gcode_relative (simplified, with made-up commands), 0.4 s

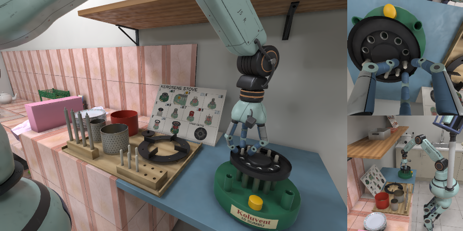R 441 -342 157, 0 0 -100, 38 92 0, 31, tips 0 -24 146, 21 12 146, -20 12 146. Base. Camera -50 -365 406, 83 45 -32, 48 -88 1

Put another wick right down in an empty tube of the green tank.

G91 G1 X0.3 Y0.5 Z9.6 A0.0 B0.0 C0.0 S33.6
